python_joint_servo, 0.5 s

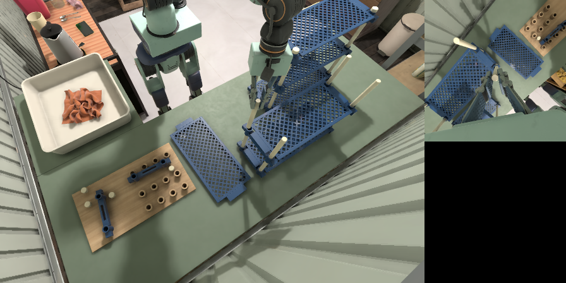R joints 3 34 17 69 -17 72 47, 641 48 1186, 14 -9 -98, -52 -85 1, 15. Torso joints 445. Base. Camera 887 -286 1738, -34 23 -91, 53 84 1
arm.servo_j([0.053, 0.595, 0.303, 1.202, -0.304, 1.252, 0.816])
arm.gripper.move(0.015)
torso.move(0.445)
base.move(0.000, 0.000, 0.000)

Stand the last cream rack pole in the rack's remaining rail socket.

arm.servo_j([0.039, 0.605, 0.302, 1.203, -0.304, 1.241, 0.830])
arm.gripper.move(0.000)
